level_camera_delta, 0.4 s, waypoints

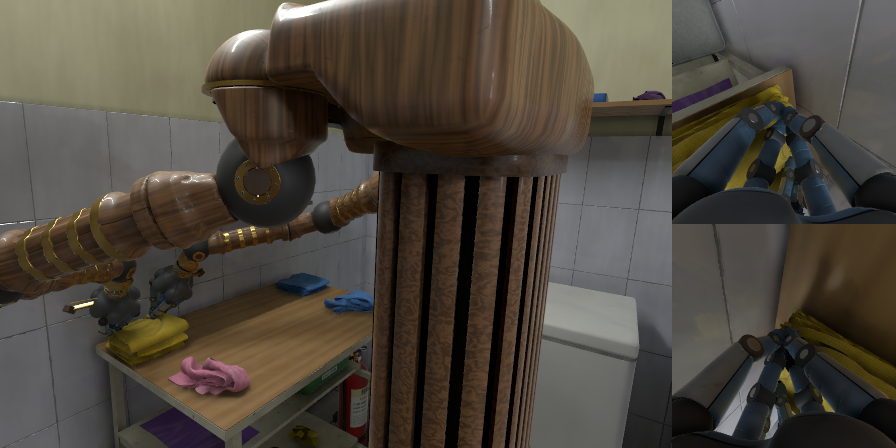R -568 514 1206, -56 81 19, 25 39 -89, 4, tips 0 -11 182, 11 -2 184, -2 13 185, -8 1 183. L -643 518 1094, -36 81 47, -92 -38 -5, 0, tips 0 8 182, 14 3 183, -1 -8 183, -12 0 184. Base. Camera 592, 0 17 98, 100 -3 0

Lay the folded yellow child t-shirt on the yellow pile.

R500501501499500500526t500487497i518502496m503515495r483500496 L500500500500500500531t500517497i516496497m501480496r484500496 B500500500
